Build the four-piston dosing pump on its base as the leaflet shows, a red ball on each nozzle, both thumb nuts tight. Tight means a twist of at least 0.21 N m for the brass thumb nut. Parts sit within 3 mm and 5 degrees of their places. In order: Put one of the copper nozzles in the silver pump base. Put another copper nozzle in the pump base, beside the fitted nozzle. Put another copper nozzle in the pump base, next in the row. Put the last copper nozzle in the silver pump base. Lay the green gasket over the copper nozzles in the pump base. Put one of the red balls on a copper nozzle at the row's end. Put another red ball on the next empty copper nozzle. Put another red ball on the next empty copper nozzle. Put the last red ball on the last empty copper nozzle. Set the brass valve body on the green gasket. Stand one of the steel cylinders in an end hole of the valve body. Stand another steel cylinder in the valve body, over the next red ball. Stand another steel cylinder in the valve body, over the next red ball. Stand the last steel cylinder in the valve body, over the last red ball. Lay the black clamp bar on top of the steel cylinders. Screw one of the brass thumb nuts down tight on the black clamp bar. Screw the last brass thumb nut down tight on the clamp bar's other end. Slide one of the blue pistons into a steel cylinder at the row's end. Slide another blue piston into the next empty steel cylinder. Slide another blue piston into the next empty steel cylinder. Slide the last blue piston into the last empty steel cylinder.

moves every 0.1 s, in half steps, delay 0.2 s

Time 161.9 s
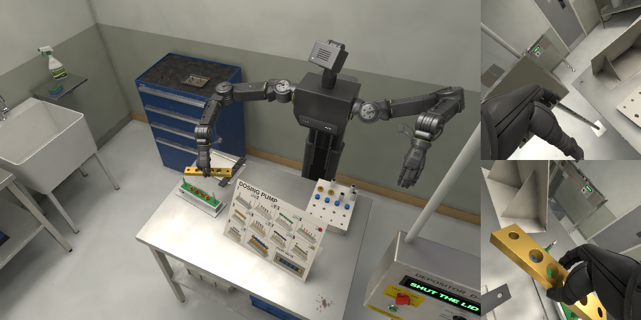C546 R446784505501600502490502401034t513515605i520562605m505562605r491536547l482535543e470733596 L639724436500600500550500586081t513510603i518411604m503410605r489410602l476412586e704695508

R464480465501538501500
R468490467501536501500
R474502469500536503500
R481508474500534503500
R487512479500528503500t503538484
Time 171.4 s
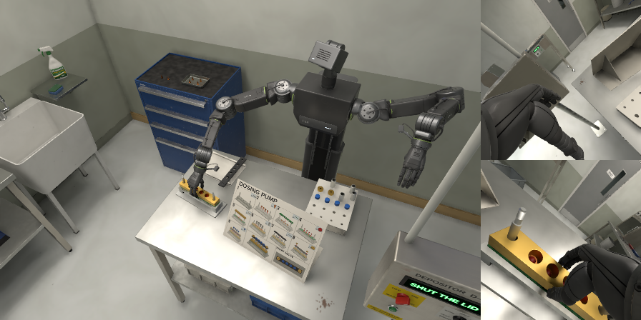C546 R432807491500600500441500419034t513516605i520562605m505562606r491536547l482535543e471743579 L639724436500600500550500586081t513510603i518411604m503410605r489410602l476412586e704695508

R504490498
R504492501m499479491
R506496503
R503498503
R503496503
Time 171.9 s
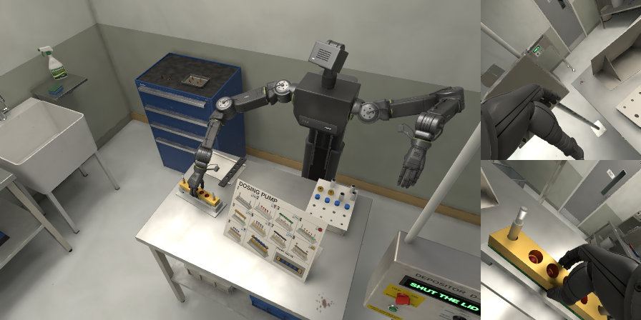C546 R432807491500600500441500419034t513515605i520562605m505562606r491536547l482535543e471744578 L639724436500600500550500586081t513510603i518411604m503410605r489410602l476412586e704695508

hold
hold
R503502503t503530490i498485496m500484494
Rt501511498i499495499m500494498
Rt500499500i500501500m500501500
Rt500499500i500501500m499501500
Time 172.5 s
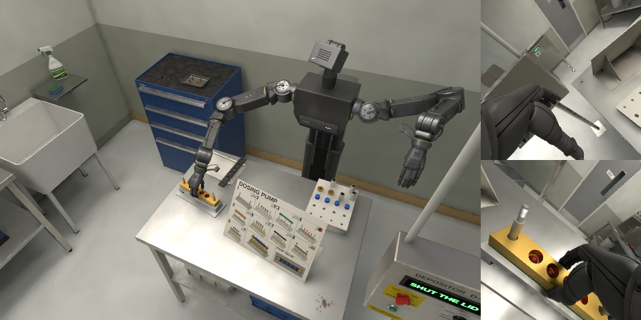C546 R432808491500600500441500419034t513515605i520562605m506562606r491536547l482535543e471744578 L640724436500600500550500586081t513510603i518411604m503410605r489410602l476412586e704695508

Rt500498500i500502500m500502500
Rt500498500i500502500m500502500
Rt501494499i500505500m500505500r500499501l500500501
Rt501491500i500510500m500510500r500498503
R501498501t500494500i500508500m500507500r500499505l500498504
Rt500498500i500503499m500503499l500499503
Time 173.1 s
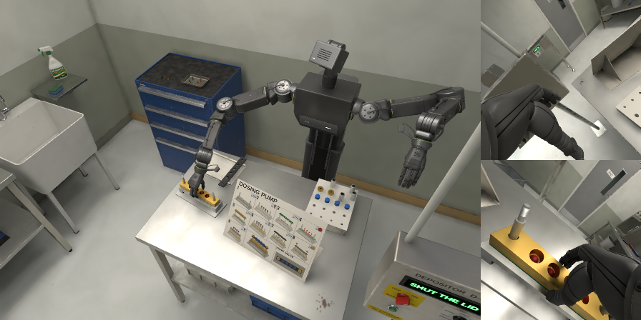C546 R432808491500600500441500419042t512511604i520566606m505566606r491536547l482535543e471744578 L640724436500600500550500586081t513510603i518411604m503410605r489410602l476412586e704695508

Ri500499500r500500502l501499505
Rr500500502l501499503
Rt500501500
Rr500500502l500500501
Rr500500502l500500501
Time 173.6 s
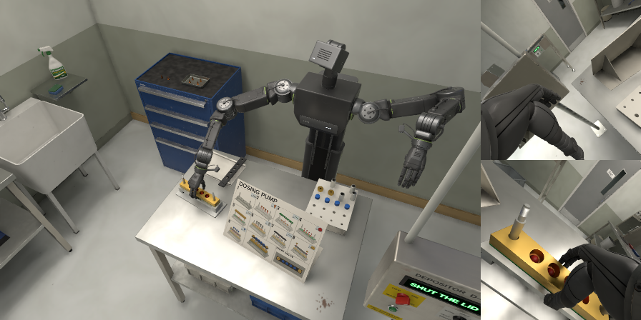C546 R432808491500600500441500419053t513506604i520572605m505572605r492534553l482533549e471744578 L640724436500600500550500586081t513510603i518411604m503410605r489410602l476412586e704695508

hold
hold
Rr500500501
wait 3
R501490501
R501480501t500503500i500498499m500497500
R503462503t500506500i500493499m500492500
R509448503500498500500i500490500
R533446503500494500500t500505500i500495500m500495500
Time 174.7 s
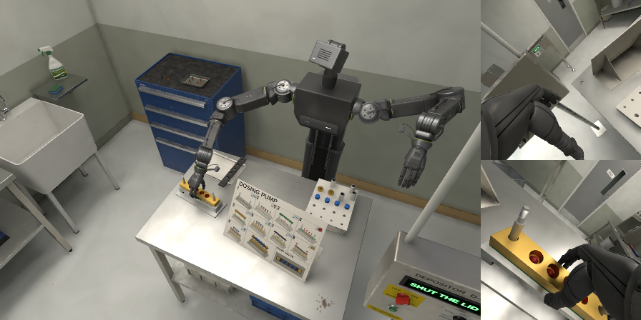C546 R432807491500600500441500419051t513507604i520571605m505572605r492534555l482533550e471744578 L640724436500600500550500586081t513510603i518411604m503410605r489410602l476412586e704695508

R564454503500488500500t500504500i500496500m500496500e494476527
R596466503500484500500t500504500i500498500e495480531
R620478504500480500500t499500500i500500501m500500501e496484530
R634484504500478497500t500509499i500495500m500496499r500500499l500500499
R639488505500476497500t500501500i500499500m500499500r500499500l500500501
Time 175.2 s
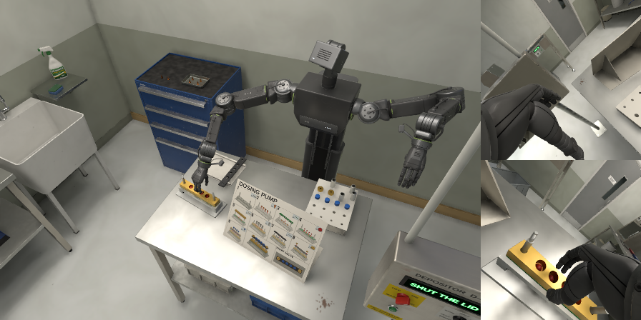C546 R441798491499600500445500416035t513515604i520562605m505563605r492534555l482533550e470740583 L640724436500600500550500586081t513510603i518411604m503410605r489410602l476412586e704695508

R640490507500476497500t501509499i500495499m500495499r500500499l501500500
R639490505501476499500t500498501i500502500m500501501r500500501l500500501
R639488505501476499500
R639488505501476499500
R639488505500476497500t500498500m500501500
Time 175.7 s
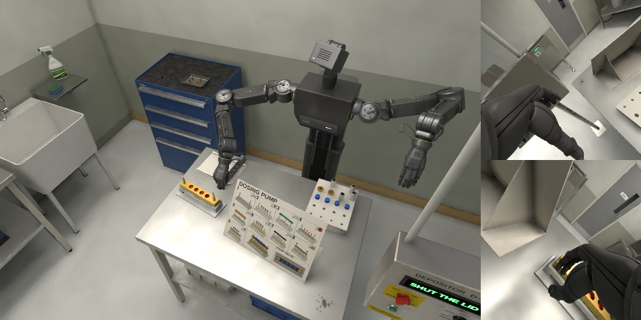C546 R468795492499600500459499409025t513521604i520559605m505559605r492534555l482533550e470739588 L640724436500600500550500586081t513510603i518411604m503410605r489410602l476412586e704695508

R639490505500476497500
R640490504501476499500e502512460
R640488504501476499500
R639488505501476499500
R637488507500476500500
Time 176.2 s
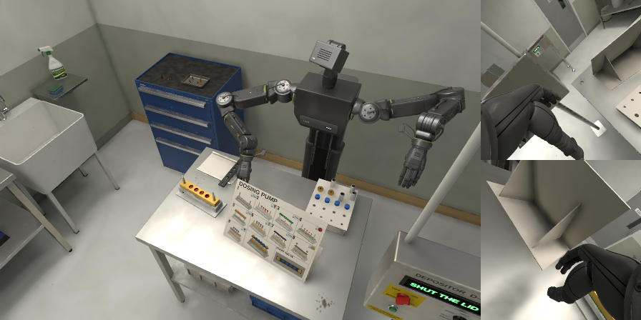C546 R497793493500600500475500403032t513517605i520562605m505562605r492534556l482533550e470741584 L640724436500600500550500586081t513510603i518411604m503410605r489410602l476412586e704695508

R637488507500478500500
R636488505499478499500e521522417
R637488504500478497500e523504403
R636488505501476499500e527476388
R636488505500476500500e535458376
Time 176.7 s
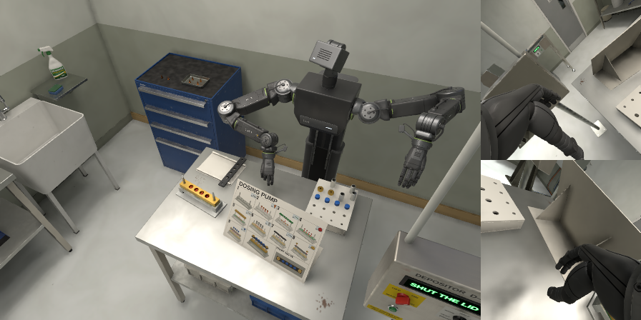C546 R525791493499600500491500400032t513517605i520562605m505562605r492534556l482533550e473746570 L640724436500600500550500586081t513510603i518411604m503410605r489410602l476412586e704695508

R636486505500476500500e545440369
R635486507500476500500e559446371
R633488508500478500500e571468380
R633488508500478500500e584490389
R635488507501476499500e594504399
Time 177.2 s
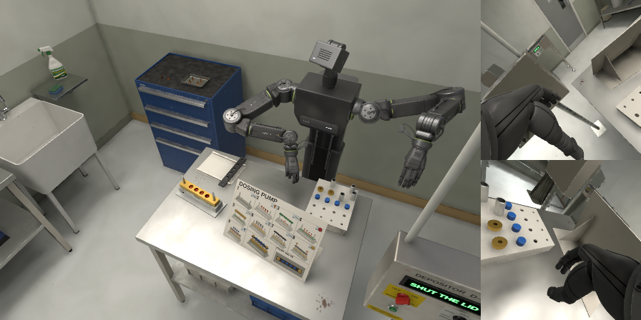C546 R554788493500600500508500400032t513517605i520562605m505562605r492534556l482533550e481738545 L640724436500600500550500586081t513510603i518411604m503410605r489410602l476412586e704695508

R637486507501476499500e601506406
R637490507501476499500e607504414
R629500507499478499500e603504427
R613514506499478499500
R589528508499480499500
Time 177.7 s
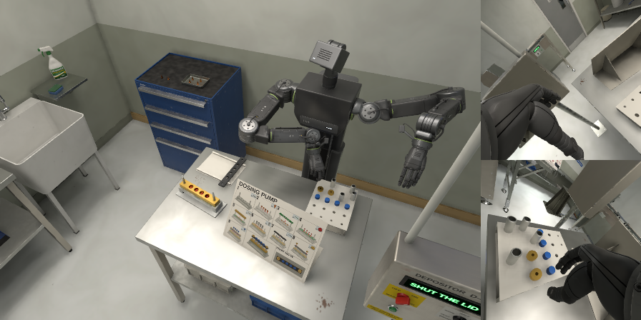C546 R579787494499600501522501403032t513517605i520562605m505562605r492534556l482533550e500738523 L640724436500600500550500586081t513510603i518411604m503410605r489410602l476412586e704695508

R565536507499484499500
R543534505499488499500
R524528504e520534500
R513516504
hold
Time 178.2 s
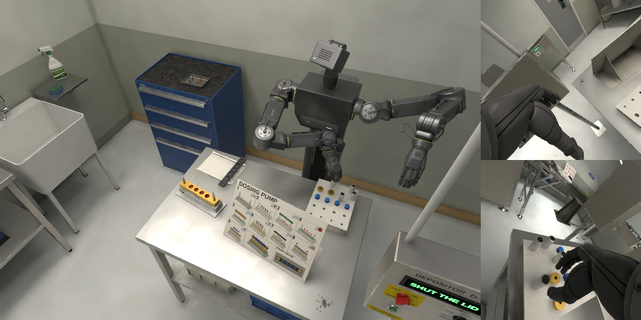C546 R600792495499600500536501407032t513517605i520562605m505562605r492534556l482533550e515741515 L640724436500600500550500586081t513510603i518411604m503410605r489410602l476412586e704695508

hold
hold
R499500501
hold
hold
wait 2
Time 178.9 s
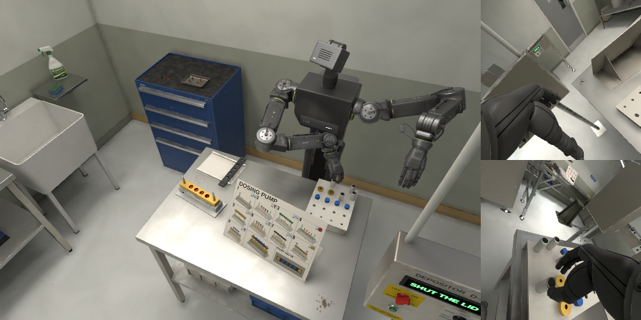C546 R602794495500600500538500407032t513517605i520562605m505562605r492534556l482533550e517745515 L640724436500600500550500586081t513510603i518411604m503410605r489410602l476412586e704695508

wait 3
R496500504
R494502503
hold
R497500503
hold
hold
R499512504e500492497
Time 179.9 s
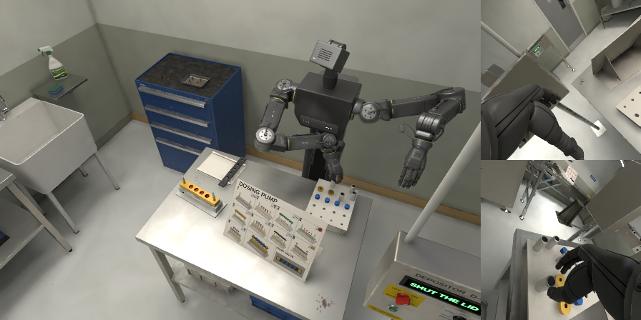C546 R601794495500600500538500407032t513517605i520562605m505562605r492534556l482533550e516745516 L640724436500600500550500586081t513510603i518411604m503410605r489410602l476412586e704695508

R497524506t500504500i500497500m500497500e500484494
R497528506t500509500i500492500m500491500e501490496
R499524504t500503500i500497500m500498500e501500499
R500516503t500507499i500497500m500497499r500500499l501500499e500504500
R500510503t500503500i500497500m500496500r500500499l501500500e500502500
R500506503t500504500i500495500r500500499
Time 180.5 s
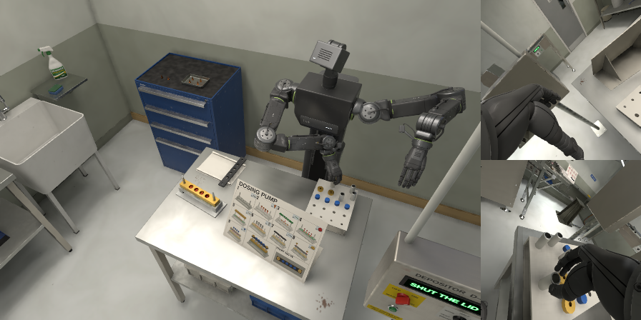C546 R601798495500600500538500407021t513523605i520556605m505556606r492534556l482533550e516743515 L640724436500600500550500586081t513510603i518411604m503410605r489410602l476412586e704695508

Rt500498500i500497500r500500501
Rt500504499m500500499
Rt501511497i499497499m500498498r500500499l500500498
Rt502517495i499495498m500496498r500500497
R499498501i499494498m500495498
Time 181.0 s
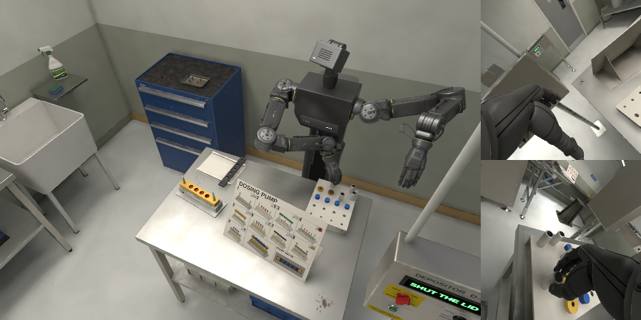C546 R601800495500600500538500407018t513523605i520554606m505553606r492534555l483533550e517744515 L640724436500600500550500586081t513510603i518411604m503410605r489410602l476412586e704695508

R497490503i499492498m500493498r500500498l501500498
R497480503t501513496r500500498l501500498
R490466504r500500498e491464495
R477456503i499492497r500500498l500500498e480438495
R449458504500504500500e454436508
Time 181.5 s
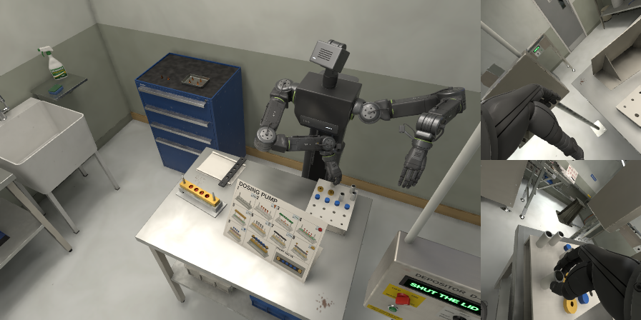C546 R601799495500600500538500407015t513526604i520555606m506554605r492534553l483533548e516743515 L640724436500600500550500586081t513510603i518411604m503410605r489410602l476412586e704695508

R418466505500506500500r500500498l500500498e427452530
R387478505501510499500e401464555
R367488506500510500500e384470575
R359494506500512500500t501514496r500501498l500501499e380472590
R359496506500512500500e389476602
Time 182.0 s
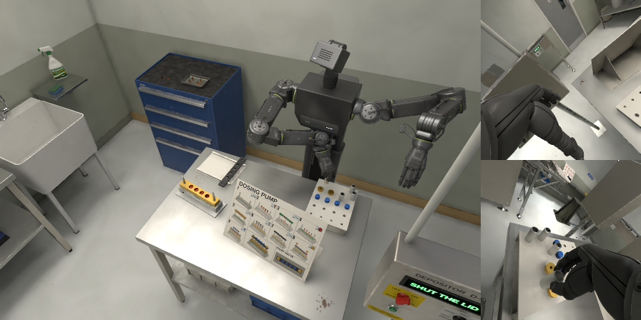C546 R592792495500600500536500407015t513526604i520554605m506553605r492533550l482533545e506733519 L640724436500600500550500586081t513510603i518411604m503410605r489410602l476412586e704695508

R359496506500512500500e397482614
R359496506501512501500e404486624
R359496506501512501500e418482626
R359496506500512500500e431476627
R357496507500512500500
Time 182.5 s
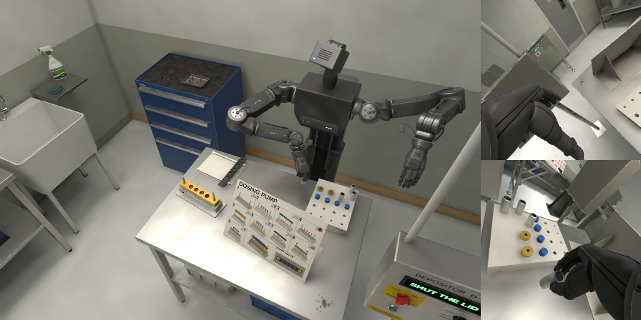C546 R560791496501600500527500404015t513526604i520554605m506553605r492534548l482534544e482729540 L640724436500600500550500586081t513510603i518411604m503410605r489410602l476412586e704695508

R357496507500512500500t502514495r499501499l500501499
R359496506500512500500
R359494506500512500500
R359496506499512501500e487482598
R359496506499512501500e493484585
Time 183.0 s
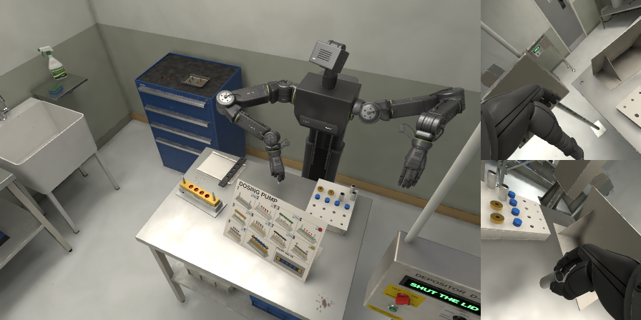C546 R531790497501600500519500402015t513526604i520554605m506553605r491535547l482535543e471725567 L640724436500600500550500586081t513510603i518411604m503410605r489410602l476412586e704696508

R359496506499512501500e497488575
R359496506500512500500e500490564
R359494506500512500500
R360494505500512500500
R360494505500512503500
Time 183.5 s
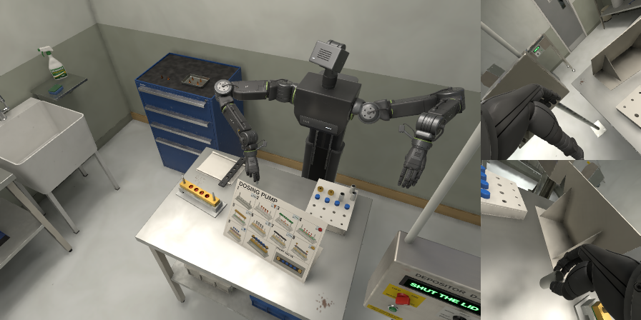C546 R504790497501600500512500401015t513526604i520554605m506553605r491535547l482535543e469722585 L640724436500600500550500586081t513510603i518411604m503410605r489410602l476412586e704696508

R360496505500512503500
R359494506500512503500
R359494506499512501500
R360494505499512501500e500502492
R360496505499512501500e498502479
